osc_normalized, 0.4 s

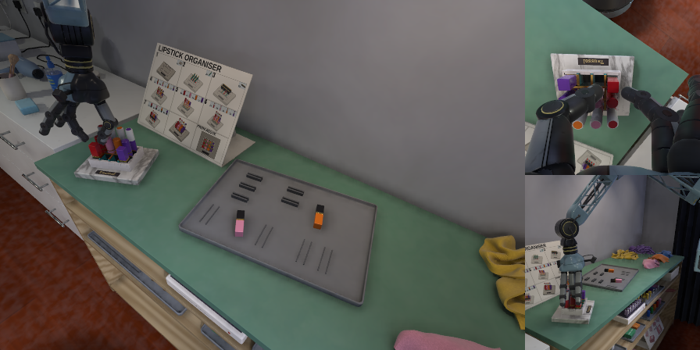R 621 282 117, -18 -2 -98, -34 94 4, 27, tips 0 -26 176, 30 115 165, 0 24 178, -30 118 163. Camera 224 -422 581, 70 30 -65, 45 -89 8

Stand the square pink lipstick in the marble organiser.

[-0.016, -0.448, 0.104, 0.007, -0.025, 0.018, 0.64, 0.000, 0.000, 0.000, 0.000, 0.029, -0.023, 0.000, 0.000, 0.000, 0.000, 0.016, -0.016]
